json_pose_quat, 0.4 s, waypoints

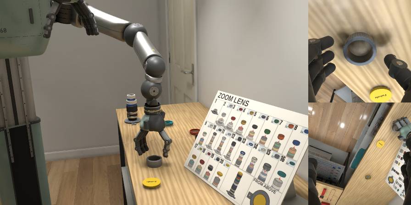R 514 46 1349, 0 0 -100, 0 100 0, 126, tips 0 -75 145, 23 74 147, 0 74 147, -23 74 147. L 586 290 903, -1 -1 -100, 93 36 -1, 75, tips 0 47 145, 23 -45 147, 0 -46 147, -23 -45 146. Base. Camera 1449 -395 1363, -76 61 -24, 64 77 -5
{"right": {"position": [0.514, 0.046, 1.349], "rotation": [0.000, 0.000, -1.000, 0.001], "gripper": 0.126, "thumb": [0.000, -0.075, 0.145], "index": [0.023, 0.074, 0.147], "middle": [0.000, 0.074, 0.147], "ring": [-0.023, 0.074, 0.147]}, "left": {"position": [0.586, 0.290, 0.903], "rotation": [0.002, -0.566, -0.825, 0.005], "gripper": 0.075, "thumb": [0.000, 0.047, 0.145], "index": [0.023, -0.045, 0.147], "middle": [0.000, -0.046, 0.147], "ring": [-0.023, -0.045, 0.146]}, "base": [0.000, 0.000, 0.000]}

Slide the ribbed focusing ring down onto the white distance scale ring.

{"right": {"position": [0.515, 0.045, 1.348], "rotation": [0.001, 0.000, -1.000, 0.001]}, "left": {"position": [0.589, 0.288, 0.876], "rotation": [-0.001, -0.566, -0.825, -0.003], "gripper": 0.065, "thumb": [0.000, 0.043, 0.145], "index": [0.023, -0.041, 0.147], "middle": [0.000, -0.042, 0.147], "ring": [-0.023, -0.041, 0.146]}}
